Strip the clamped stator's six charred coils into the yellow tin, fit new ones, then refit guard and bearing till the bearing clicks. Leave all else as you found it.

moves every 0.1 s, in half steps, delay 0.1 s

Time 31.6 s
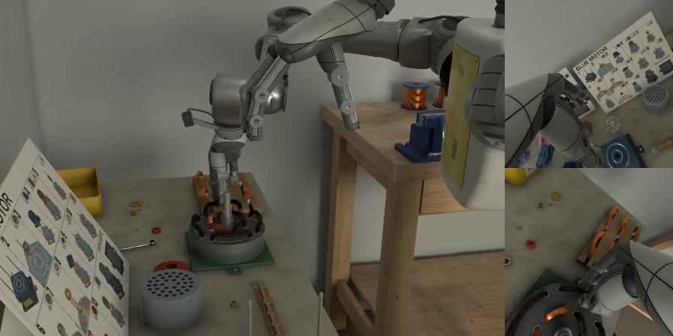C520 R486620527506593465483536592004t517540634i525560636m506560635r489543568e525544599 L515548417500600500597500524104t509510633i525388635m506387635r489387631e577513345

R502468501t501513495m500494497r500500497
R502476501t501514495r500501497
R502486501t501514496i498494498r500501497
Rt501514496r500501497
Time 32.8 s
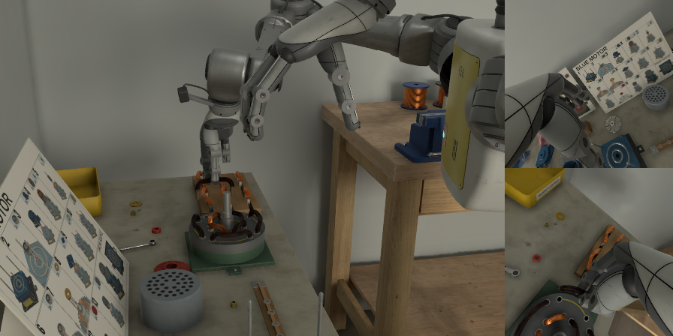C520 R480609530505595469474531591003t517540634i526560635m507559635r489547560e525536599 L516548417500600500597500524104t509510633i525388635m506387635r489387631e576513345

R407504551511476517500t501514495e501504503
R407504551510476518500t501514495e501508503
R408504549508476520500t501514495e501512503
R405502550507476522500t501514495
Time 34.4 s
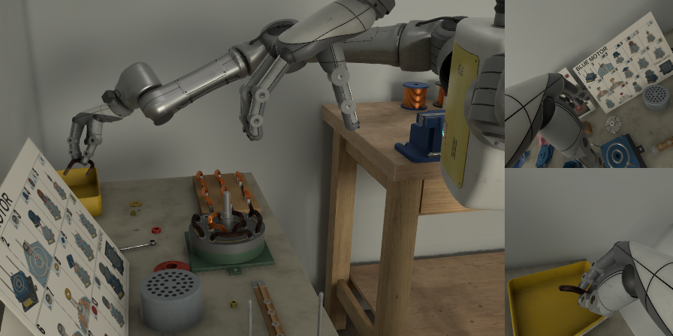C520 R400615572474594476415490551003t517540634i526559635m507559635r489547560e521553592 L516548417500600500597500524104t509510633i525388635m506387635r489387631e577513345

R490544508t501514496
R501540503t501514496
R504528501t500508498i499496499m500497499
R504516501t500501500i500499500m500499500
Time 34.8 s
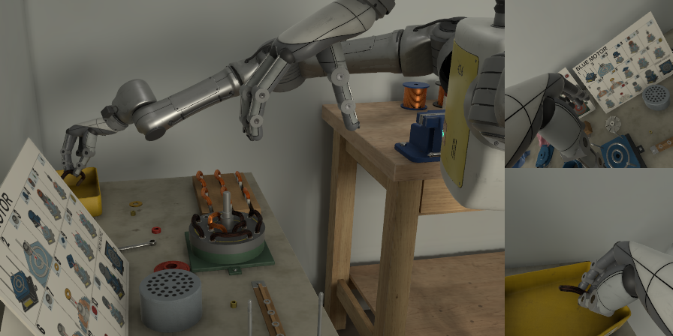C520 R395623575471592474413486547003t517540635i526559635m507559635r489547560e519562586 L516548417500600500597500524104t509510633i525388635m506387635r489387631e577513345

Rt500500499i500501500m500501500
Rt500500499
Rt500500499i500501499m500501499
Rt500499500i500501500m500501500
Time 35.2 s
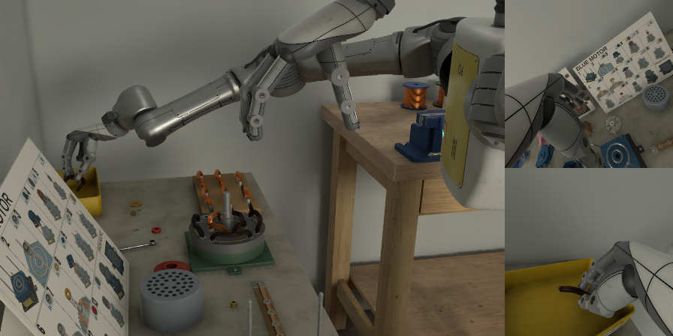C520 R395626575470592474413485548006t516538635i526561635m507561635r489547560e519564585 L516548417500600500597500524104t509510633i525388635m506387635r489387631e577513345

Rt499496500i500504500m500505500
Rt499494500i500507500m500507500r500498505
Rm500506500
Rt500498500i499504500r500499506
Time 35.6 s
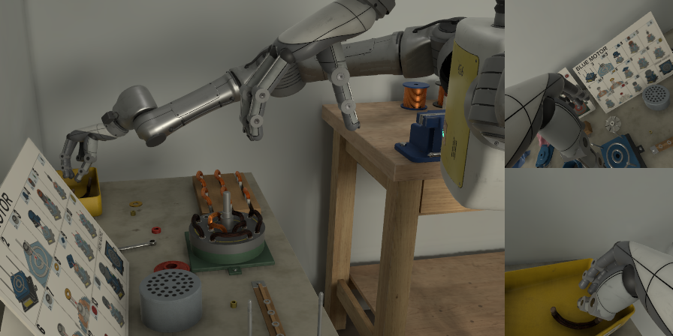C520 R395626575470592474413485548014t516534634i526565635m507565635r489546561e519564585 L516548417500600500597500524104t509510633i525388635m506387635r489387631e577513345

Rr500499506
R509498501r500499505
hold
Rr500500502
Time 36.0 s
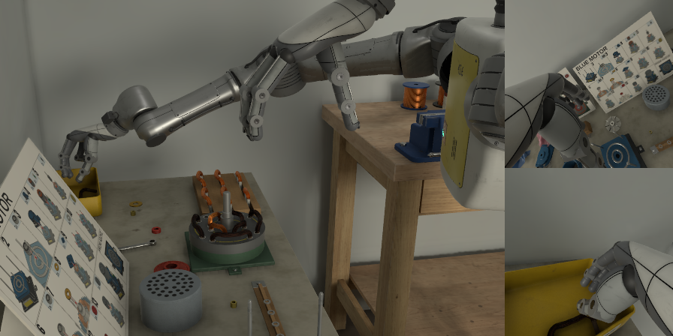C520 R395626575470592474413485548020t516532634i525568635m507568635r489544570e520564585 L516548417500600500597500524104t509510633i525388635m506387635r489387631e577513345

hold
hold
R509478497501496498500t500501500i500501500
R518460488502492494500t501506499i500499500m500498500r500500499
R543460468503486488500t500501500i500500501m500499500r500499500e507446533
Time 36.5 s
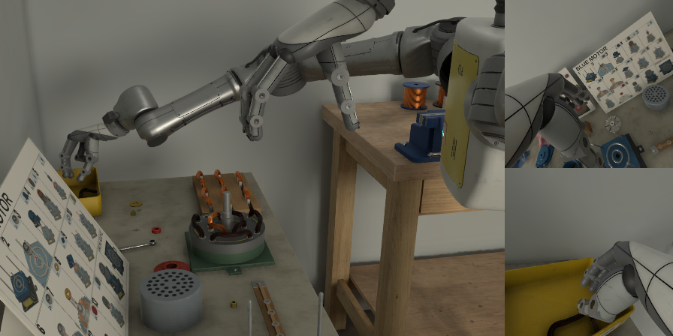C520 R396625574471592474413486547020t516533634i525569635m507568635r489544572e520563587 L515548417500600500597500524104t509510633i525388635m506387635r489387631e577513345

R571474444504482483500i500499500e515444546
R586480432505478482500e516448544
R588484428506476480500i500499500e514450530
R588488428504476479500e508452520
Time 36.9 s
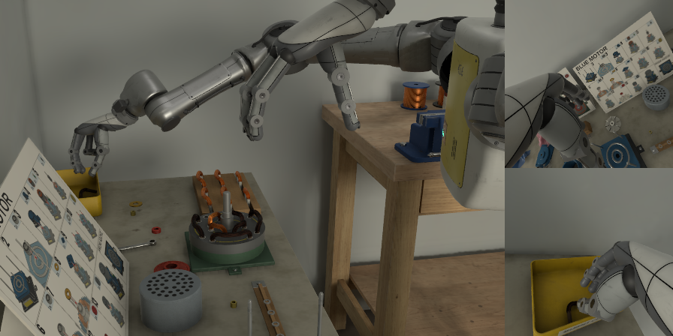C520 R408618564483595474407493536017t516534634i525568635m507567635r489543572e523551596 L516548417500600500597500524104t509510633i525388635m506387635r489387631e577513345

R587488426506478480500
R587488426506478480500
R587488426509476479500
R587486426509476479500e496458488
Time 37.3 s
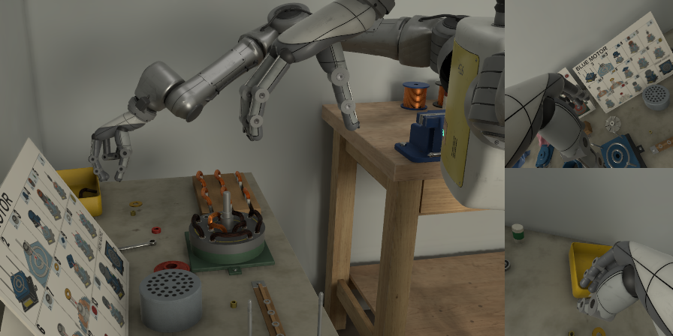C520 R426616548499597477402504521017t516534634i525567636m507567635r489543572e526543601 L516548417500600500597500524104t509510633i525388635m506387635r489387631e577513345

R587486426509478479500e493458481
R587486426510478481500e491464477
R587488426510476481500e490468475
R586488425509476482500e488468468
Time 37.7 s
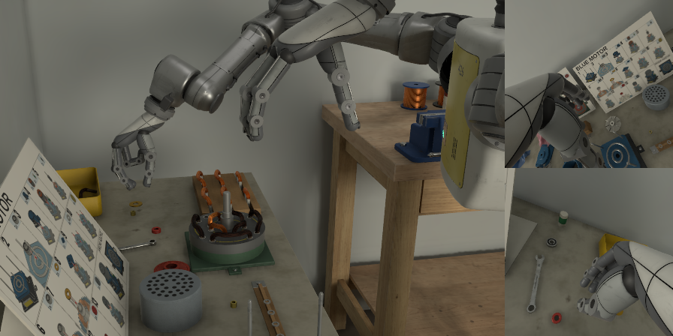C520 R444614533515598485401516506017t516534634i525567636m507567635r489543572e525535598 L516548417500600500597500524104t509510633i525388635m506387635r489387631e577513345

R587488426511478483500
R587488423513478484500
R584492426514478483500
R570510438513478484500
